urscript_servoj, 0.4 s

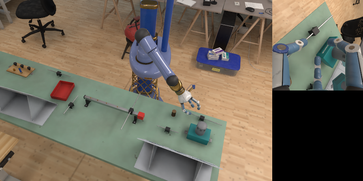R joints 9 46 44 100 10 14 0, 563 348 103, 25 64 -73, 94 1 33, 54, tips 0 -35 147, 30 17 147, -31 18 146. Torso joints 510. Base. Camera 1473 52 1249, -67 -6 -74, -10 100 1
servoj([0.1561, 0.7966, 0.7763, 1.7485, 0.1806, 0.2406, 0.0015])
rq_move(158)
set_thumb([0.000, -0.035, 0.147])
set_index([0.030, 0.017, 0.147])
set_middle([-0.031, 0.018, 0.146])
set_torso([0.510])
set_base([0.000, 0.000, 0.0000])

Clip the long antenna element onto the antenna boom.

servoj([0.0870, 0.8554, 0.7501, 1.7002, 0.1710, 0.2132, 0.0020])
set_thumb([0.000, -0.036, 0.147])
